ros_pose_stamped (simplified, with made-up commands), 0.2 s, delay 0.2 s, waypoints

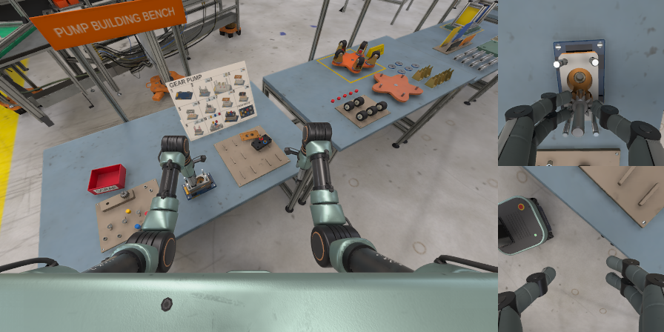R 525 -209 122, 0 0 -100, 95 -31 0, 63, tips 0 -41 145, 12 39 147, -12 39 147. L 523 244 71, 2 2 -100, -91 -41 -3, 22, tips 0 20 145, 12 -19 147, -12 -19 147. Base. Head 0 56. Camera 125 0 777, 55 0 -83, 0 -100 0
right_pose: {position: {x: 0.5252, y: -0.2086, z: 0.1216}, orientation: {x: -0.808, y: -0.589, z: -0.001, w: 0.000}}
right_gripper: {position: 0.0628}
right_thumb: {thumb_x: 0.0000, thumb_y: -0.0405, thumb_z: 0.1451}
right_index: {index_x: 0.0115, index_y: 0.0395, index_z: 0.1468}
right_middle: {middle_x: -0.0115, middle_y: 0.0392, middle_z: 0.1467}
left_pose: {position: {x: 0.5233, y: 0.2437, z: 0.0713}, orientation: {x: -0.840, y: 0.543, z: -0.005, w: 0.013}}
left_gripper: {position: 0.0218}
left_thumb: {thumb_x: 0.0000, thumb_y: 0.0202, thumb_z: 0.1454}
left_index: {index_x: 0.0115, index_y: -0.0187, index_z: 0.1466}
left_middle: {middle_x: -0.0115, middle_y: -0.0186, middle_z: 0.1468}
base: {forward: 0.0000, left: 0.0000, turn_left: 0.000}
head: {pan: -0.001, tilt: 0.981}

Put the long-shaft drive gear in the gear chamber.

right_pose: {position: {x: 0.5253, y: -0.2086, z: 0.1217}, orientation: {x: -0.808, y: -0.589, z: 0.000, w: 0.001}}
right_gripper: {position: 0.0631}
right_thumb: {thumb_x: 0.0000, thumb_y: -0.0405, thumb_z: 0.1452}
right_index: {index_x: 0.0115, index_y: 0.0400, index_z: 0.1468}
right_middle: {middle_x: -0.0115, middle_y: 0.0391, middle_z: 0.1467}
left_pose: {position: {x: 0.5234, y: 0.2456, z: 0.0630}, orientation: {x: -0.840, y: 0.543, z: -0.005, w: 0.013}}
left_gripper: {position: 0.0080}
left_thumb: {thumb_x: 0.0000, thumb_y: 0.0055, thumb_z: 0.1398}
left_index: {index_x: 0.0115, index_y: -0.0087, index_z: 0.1430}
left_middle: {middle_x: -0.0115, middle_y: -0.0067, middle_z: 0.1429}
base: {forward: 0.0000, left: -0.0001, turn_left: 0.000}
head: {pan: 0.002, tilt: 0.981}
